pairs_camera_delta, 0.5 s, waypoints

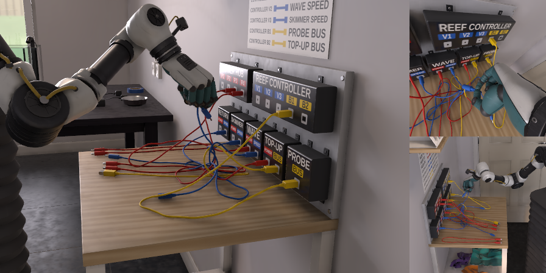R -11 -63 967, 8 84 53, 85 22 -48, 0, tips 18 38 107, 19 50 107, 7 45 63, -10 43 56, -22 42 51. Base. Camera 373, 1 -97 -26

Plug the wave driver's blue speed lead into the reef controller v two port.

position x=-36 y=+43 z=+36 rotation rx=+1.9 ry=-42.2 rz=-1.0 grip=+1 thumb thumb_x=+1 thumb_y=+13 thumb_z=-8 index index_x=+3 index_y=-11 index_z=-8 middle middle_x=+0 middle_y=+0 middle_z=+0 ring ring_x=+0 ring_y=+0 ring_z=+0 little little_x=+1 little_y=-1 little_z=+1
